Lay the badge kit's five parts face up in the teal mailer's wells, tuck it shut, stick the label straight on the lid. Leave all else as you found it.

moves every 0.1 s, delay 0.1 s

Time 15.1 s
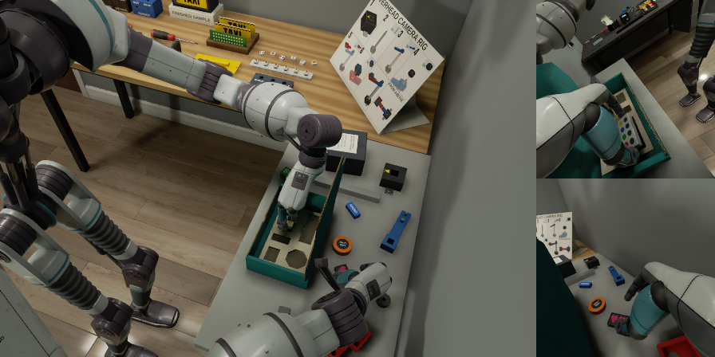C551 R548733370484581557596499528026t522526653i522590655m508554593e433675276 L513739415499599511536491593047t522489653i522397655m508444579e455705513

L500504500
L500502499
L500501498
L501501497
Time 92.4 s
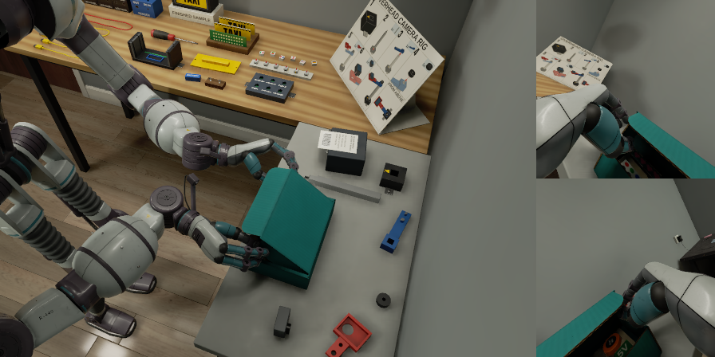C551 R493724380593537500512471405000t525549653i529573656m506564653e371704317 L509722435569540440428530438032t521469653i530416655m506415654e385729542

Rt501516494m501499500 L495478521516508501500e524470548
L495475518517509502500e529465548
L495471511517509502500m500499500e532464540
L495468502517510502500e535466529
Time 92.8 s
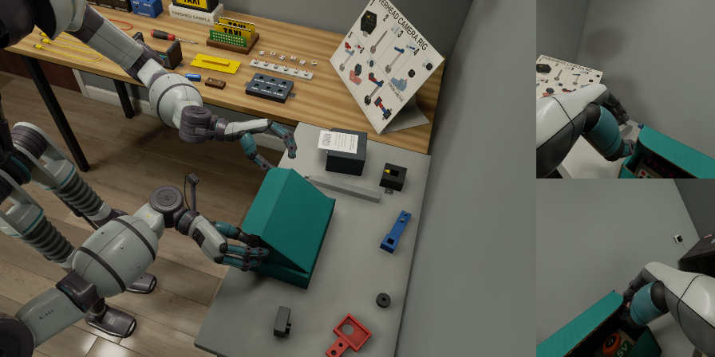C551 R493724380593537500512471405000t526549653i530573656m506564653e371704317 L506711442561555444421542456043t521474653i530410655m506410654e396715560

L495470493517509502500e538470517
L495473485517509502500
L496476478517509502500
L497481473517509502500
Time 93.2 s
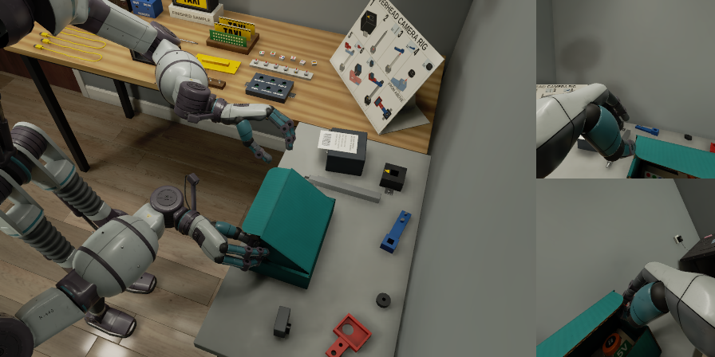C551 R493724380593537500512471405000t526549653i530573656m507564653e371704318 L504700437553570452415549478043t521474653i530410655m506410654e412705563

L498487470517509502500e540489480
L498493468517509502500e539490476
L498497467517509502500e536492473
L498500467516509502500e533492470
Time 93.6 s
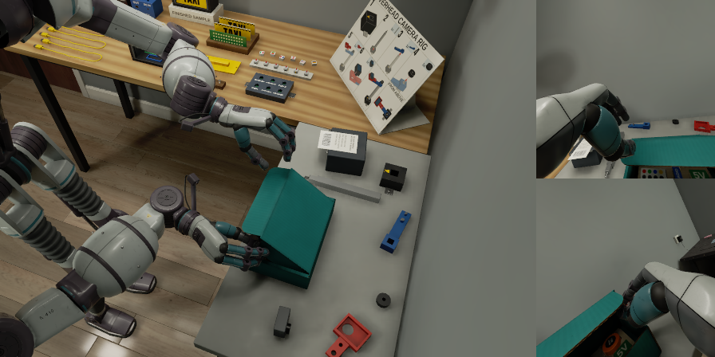C551 R493724380593537500512471405000t526550653i530573656m507564653e371704317 L502697424546582465413549503043t521474653i530410655m506410654e429701552

L498502466516509502500
Rt500512496i500489497 L498504467517509502500
Rt500504499i500496499m500499500 L498505470516509502500
Rt500499500i500501500m500501500 L498506474513507502500e522492473
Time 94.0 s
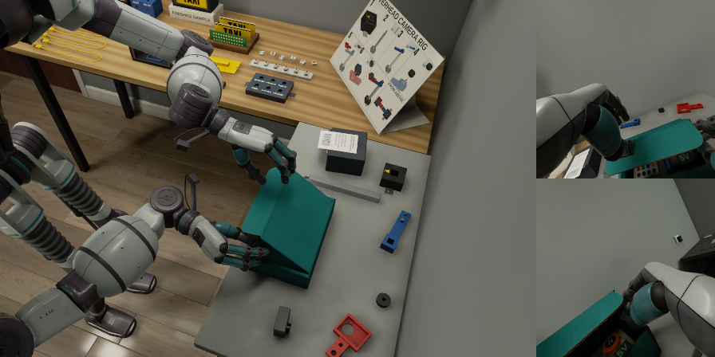C551 R493724380593537500512471405000t526549653i530573657m507564653e371704318 L501699411540590481414544526043t521474653i530410655m506410654e441699538

L499510485507504502500
Rt499499500m500502500 L500513495502502501500
Ri500501500m500502500 L500510501
Rt499497499i500502499m500504500
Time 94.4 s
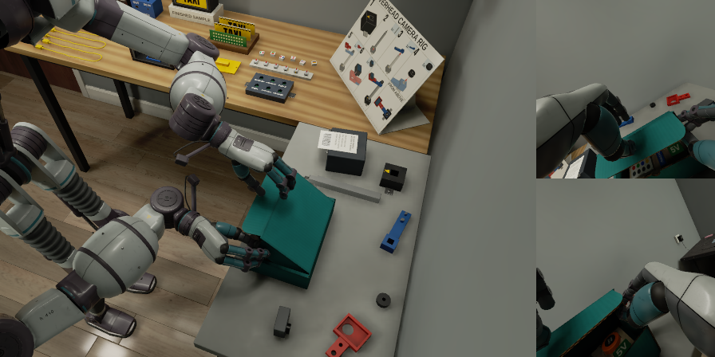C551 R493725381593538501513471405002t526548653i530576657m506566653e371704317 L500703407538591486415541532043t521474653i530410655m506410654e443698534

R500500500500500500500t498492500i500506499m500509501
R499500500t497489500i500509498m500512501
R492498499499499500500t497488501i500508498m500513501
R483494499498497501500t497498500i500497499m499503500
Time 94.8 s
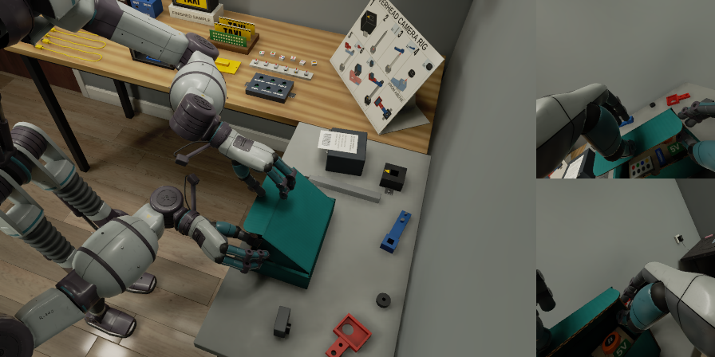C551 R492724381593538501513471405022t524538653i530584655m506577654e370704317 L500703407538591485415541532043t521474653i530410655m506410654e443698535

R478490497496492503500t498498500i500497500m499502500
R479485495494487505500t499496500i500500501m500504500
R483481493493484507500t499491500i500507500m500509500e482464461
R487479493492484508500t500489500i500510500m500511500e485459462
